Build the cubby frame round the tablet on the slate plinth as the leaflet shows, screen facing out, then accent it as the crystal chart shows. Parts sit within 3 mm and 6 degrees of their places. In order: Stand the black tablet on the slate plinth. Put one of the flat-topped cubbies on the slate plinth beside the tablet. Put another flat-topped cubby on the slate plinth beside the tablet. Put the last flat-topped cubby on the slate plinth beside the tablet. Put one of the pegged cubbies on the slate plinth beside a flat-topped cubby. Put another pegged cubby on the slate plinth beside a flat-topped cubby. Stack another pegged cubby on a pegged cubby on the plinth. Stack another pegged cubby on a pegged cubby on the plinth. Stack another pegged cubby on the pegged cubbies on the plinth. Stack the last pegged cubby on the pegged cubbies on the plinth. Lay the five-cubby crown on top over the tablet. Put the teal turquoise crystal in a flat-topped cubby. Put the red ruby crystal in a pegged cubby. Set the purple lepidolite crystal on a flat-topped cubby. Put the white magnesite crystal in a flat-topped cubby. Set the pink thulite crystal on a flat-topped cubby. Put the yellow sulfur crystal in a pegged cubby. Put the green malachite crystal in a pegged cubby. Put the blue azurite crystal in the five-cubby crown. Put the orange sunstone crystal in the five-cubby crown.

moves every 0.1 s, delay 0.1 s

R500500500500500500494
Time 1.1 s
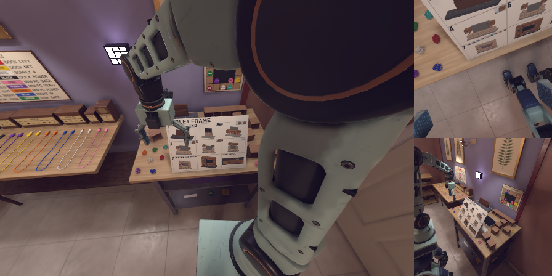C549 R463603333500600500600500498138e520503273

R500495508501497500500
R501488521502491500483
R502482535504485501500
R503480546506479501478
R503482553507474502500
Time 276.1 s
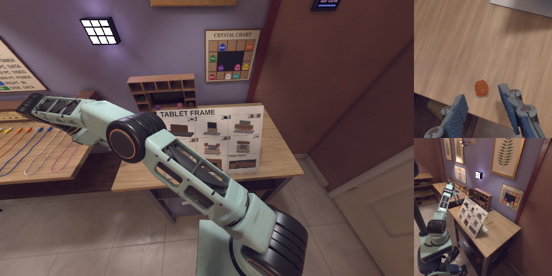C548 R403625346530592524562500421048e465555300

R500507502
R501514503
R502520504
R503522504
R503523504
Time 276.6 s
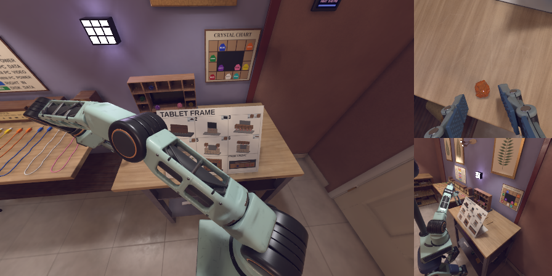C548 R403631347530593523562500421048e465557301

R503521504
R503517504
R503513503
R502507502
R500503501
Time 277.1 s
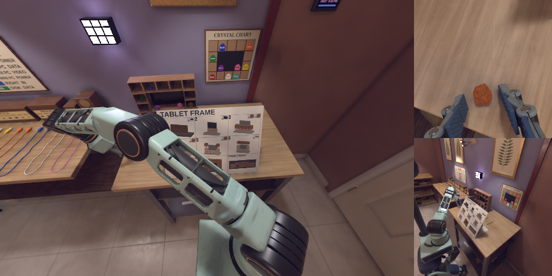C549 R405641349530593523562500421048e465559303

R500501500
hold
hold
R500500500500500500461
hold
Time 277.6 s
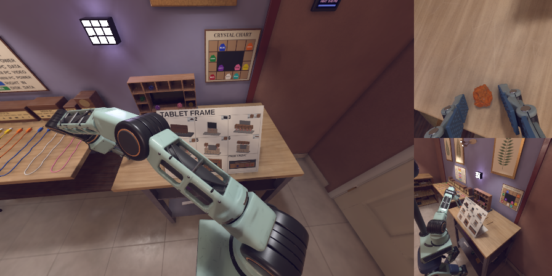C549 R405641349530593523562500421048e465559303

hold
R500501500
hold
hold
hold
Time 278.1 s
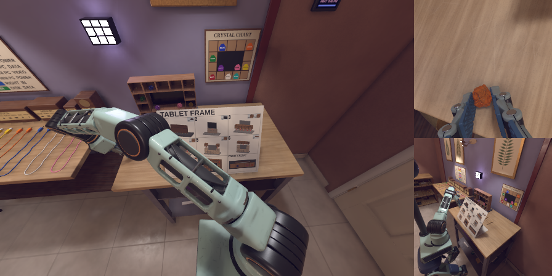C548 R405641349530593524562500421025e465559303

hold
R501491501e504497503
R503481502
R508469506500498500500
R513463510501494499500
R520458517502491497500
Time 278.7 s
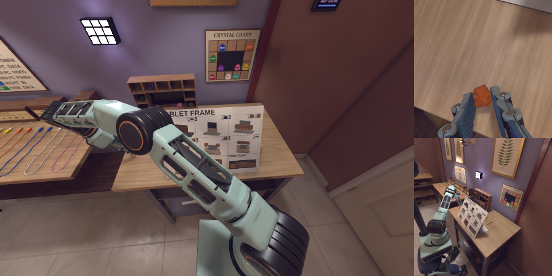C549 R408630352529592525565500424025e470551304

R526457522503488496500
R530459525504485496500
R534461527505483496500
R536464530505482496500e540463499
R538467532505482496500e542466498
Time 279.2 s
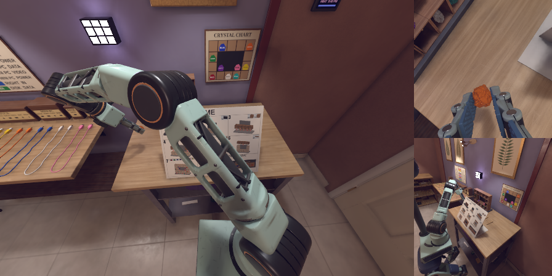C548 R425608366525588541584501446025e487531304

R539471532506482496500e542467494
R540473532506482497500
R541475533506482498500
R542477535506482498500
R542480535506483498500
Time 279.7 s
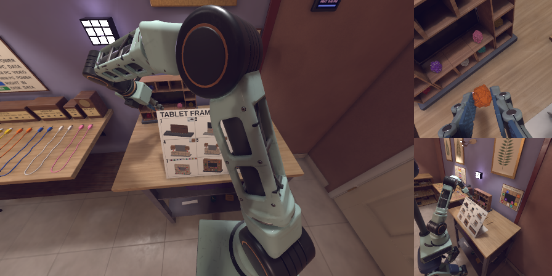C548 R447594384512581557598500479025e510514298

R543483536506483499500
R544487537506483500500
R544490536506484500500
R540494532505487500500
R534498528504491500500
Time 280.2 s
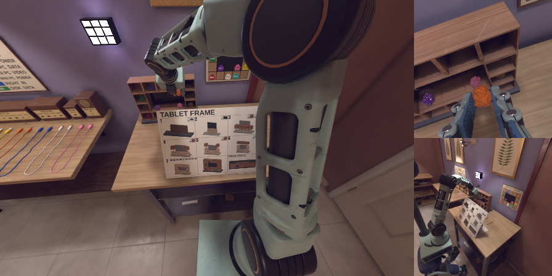C548 R470587403494575566600500509025e527508292

R525500521502495500500
R516502513
R507501506
hold
hold
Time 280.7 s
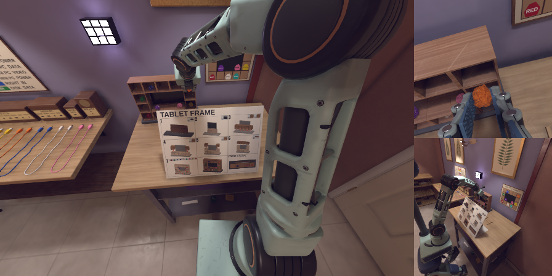C549 R478588410491573567599500513025e531508293

hold
R499501506
R498501512
R498502516
R498502516
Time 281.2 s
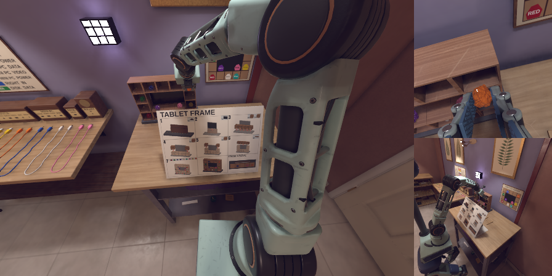C549 R477588414491574567599500513025e530510297

R498503513
R498504510501499500500e502506510
R499503507
R500502504500500500510
R500502501500500500506
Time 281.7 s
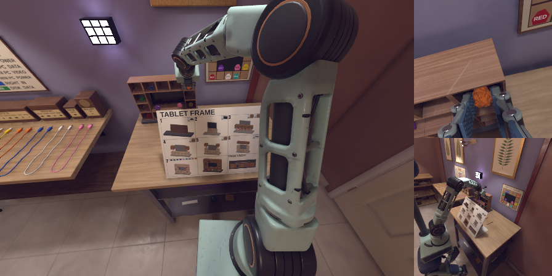C549 R477590419491573567599500514028e531513302

R500501500
hold
R500500499
R501499493497500500500
R502498487494500499500
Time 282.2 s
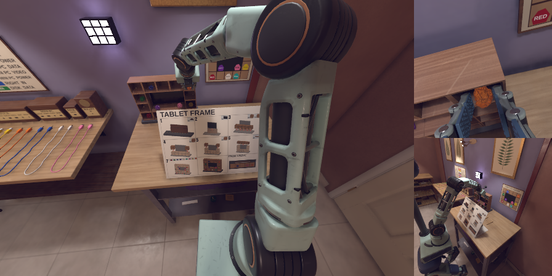C549 R477590418491574566599500514031e531513302

R502498485492500499500
R501499487490500499500
R501500493492500499500
R501501498
hold
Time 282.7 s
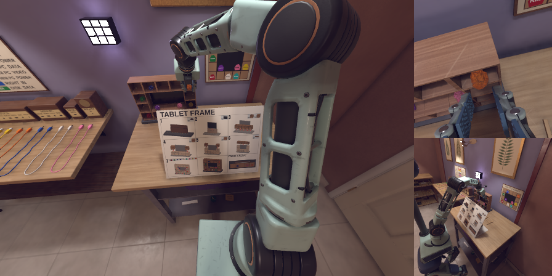C549 R478589413492582556599500514031e533513303

R500500500501500500484
R500500500
R500500500500500500500
hold
R500500501
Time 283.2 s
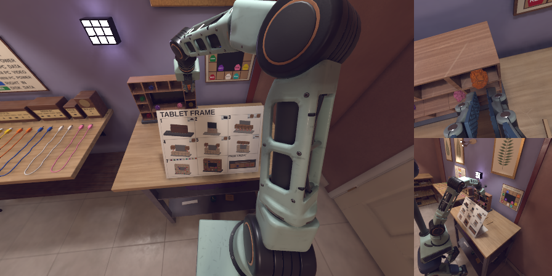C549 R478589413492582557599500514015e533513303

R499500504
R499500507
R499501510
R499501511
R498501509
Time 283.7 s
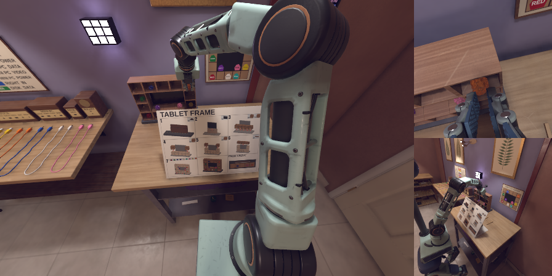C548 R477589416492582557599500514015e532515305

R499501507
R499501504
hold
hold
R500501503
R499501505
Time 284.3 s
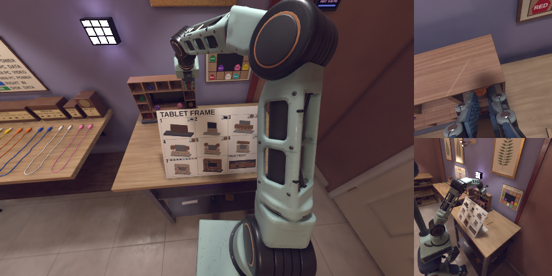C548 R477589419492582557599500514015e532517308

R499501505
R500501504
hold
R501500500
R501498491
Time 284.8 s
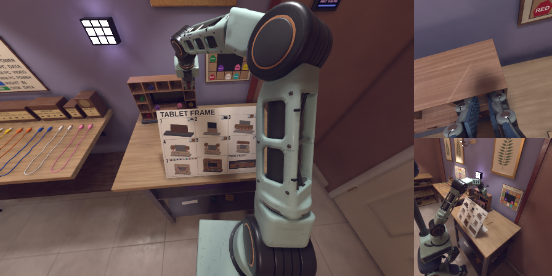C548 R477589420492582557599500514015e531517309

R502493481500500500505
R502483477
R502476478500500500523
R502471483
R502467488499500500522
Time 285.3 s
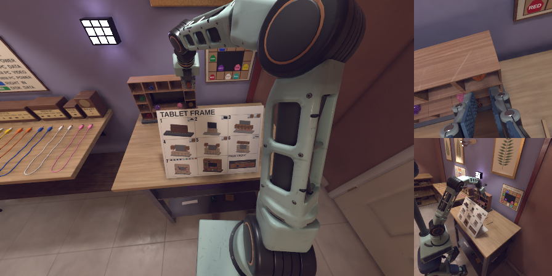C549 R478581411492582557599500514031e533510298

R501471492
R501479495
R500489497
hold
hold
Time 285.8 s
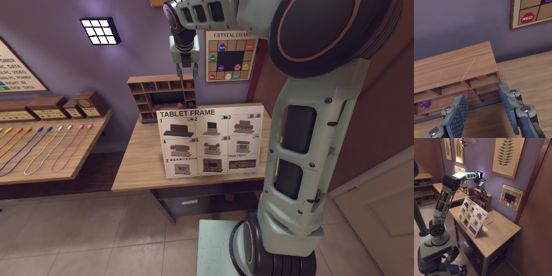C548 R478570407492582557599500514048e533509295

hold
R502495493500500500503
R503488484
R503482476
R503480473
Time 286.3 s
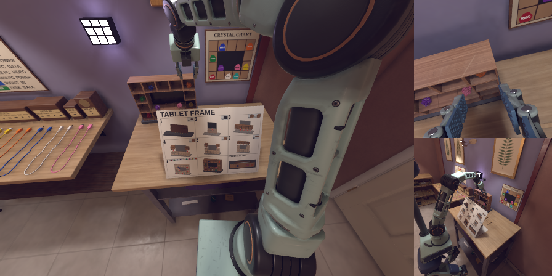C548 R479566403492582557599500514051e534506288

R503481474
R503484477
R502489483
R501493489
R500496495
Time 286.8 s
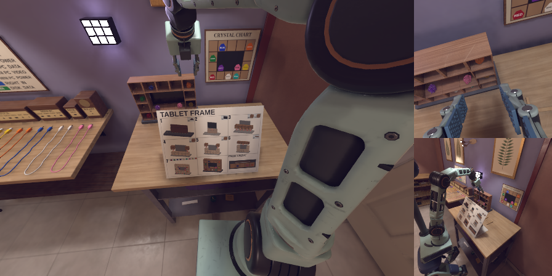C548 R481558391492582557599500514051e533502277

hold
hold
hold
hold
hold
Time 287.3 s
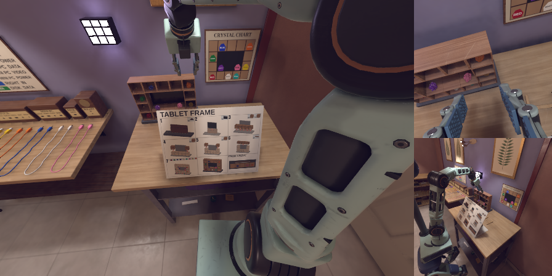C549 R481557390492582557599500514051e533502276

hold
hold
hold
hold
hold
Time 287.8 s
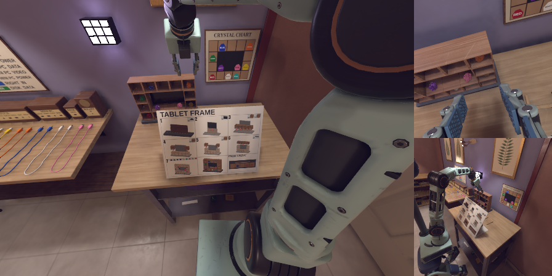C549 R481557390492582557599500514051e533502276

hold
hold
hold
hold
hold
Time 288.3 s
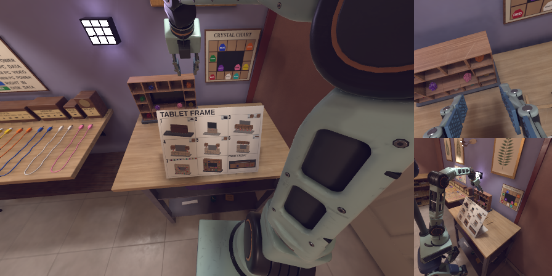C549 R481557390492582557599500514051e533502276

done
